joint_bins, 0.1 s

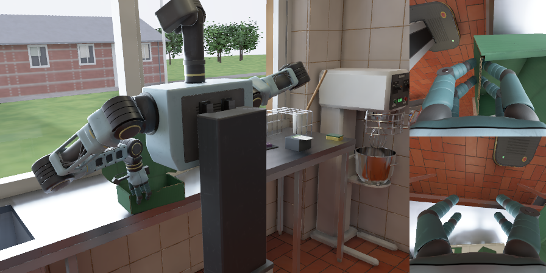R joints 29 106 -54 130 84 -62 -64, 306 -393 1073, 0 0 -100, -9 100 0, 64, tips 19 -40 131, 19 40 131, -19 40 131, -19 -40 131. L joints 46 37 -78 121 49 -81 -110, 351 44 1011, 11 -20 -97, 98 -14 14, 0, tips 19 5 130, 19 -7 131, -19 -7 130, -19 6 131. Torso joints 896. Base. Camera -792 677 1553, 75 -62 -24, -65 -76 -4

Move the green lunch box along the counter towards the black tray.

128 129 128 128 128 129 128 145 128 128 128 128 128 128 128 128 128 128 128 128 128 128 128 128 128 128 128 0 128 128 128 128 128 128 128 128 128 128 128 128 128 126 117 130
